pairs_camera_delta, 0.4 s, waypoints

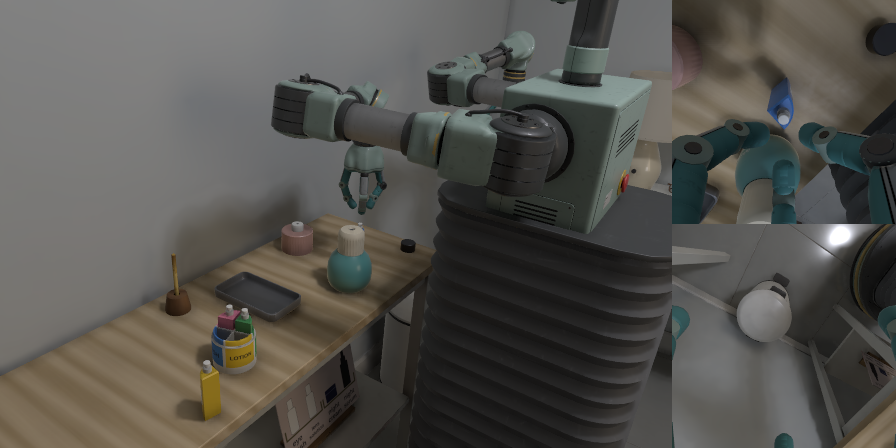R 485 -258 1620, -4 91 42, -59 32 -74, 142, tips 0 -82 147, 71 41 147, -71 41 147. L 60 -44 1309, -4 90 42, 87 -18 46, 26, tips 0 21 146, 18 -11 147, -18 -11 146. Base. Camera 657, 4 -91 -42

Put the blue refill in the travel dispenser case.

L: position x=-2 y=+42 z=+21 rotation rx=-0.2 ry=+0.0 rz=-0.1 thumb thumb_x=+0 thumb_y=+0 thumb_z=+0 index index_x=+0 index_y=+0 index_z=+0 middle middle_x=+0 middle_y=+0 middle_z=+0 | base forward=+0 left=+0 turn_left=+0.0
